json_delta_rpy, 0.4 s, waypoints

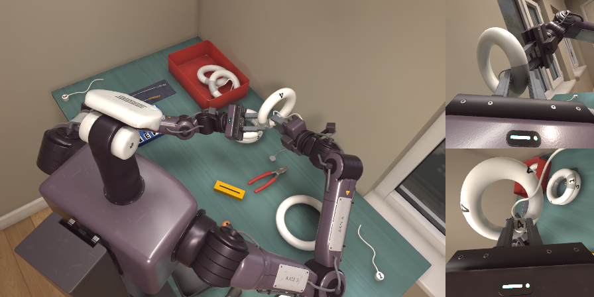R 555 -136 310, 42 83 -37, 7 -44 -89, 24. L 548 -98 290, 22 -88 42, -82 -40 -41, 29. Base. Camera -163 -309 1134, 53 25 -81, 53 -84 8

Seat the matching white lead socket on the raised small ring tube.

{"right": {"position": {"x": -7.0, "y": 17.8, "z": -9.0}, "rotation": {"roll": 0.1, "pitch": 0.2, "yaw": 0.6}, "grip": 0.00}, "left": {"position": {"x": 0.0, "y": -3.0, "z": 2.2}, "rotation": {"roll": -0.1, "pitch": 0.1, "yaw": -0.1}, "grip": 0.00}, "base": {"forward": 0.1, "left": 0.1, "turn_left": 0.0}}
